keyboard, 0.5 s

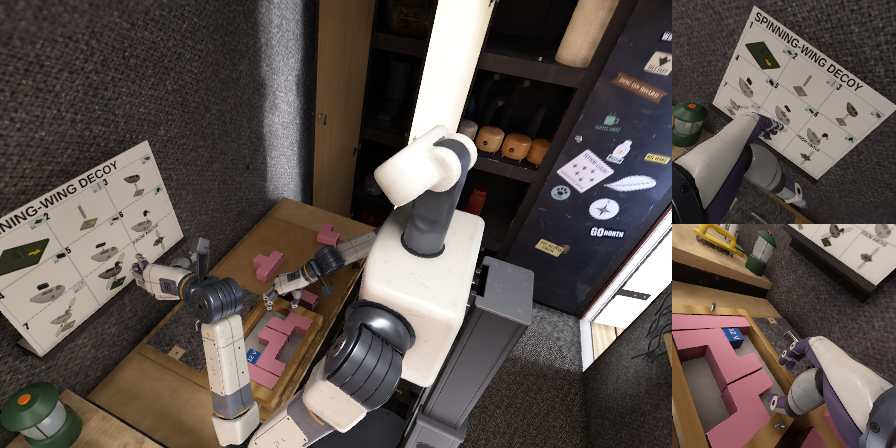R -107 966 726, -23 97 -12, -95 -25 -17, 47, tips 15 17 124, 23 79 125, 6 79 125, -10 40 65, -21 39 59. L -330 620 588, -25 36 90, 96 3 26, 96, tips 15 12 123, 21 -106 124, 4 -106 125, -13 -107 122, -28 -104 102. Base. Camera 1841, 4 65 76, 100 -7 0

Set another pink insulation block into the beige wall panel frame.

R> d11 f2 w47 i7 q19 l1 z5
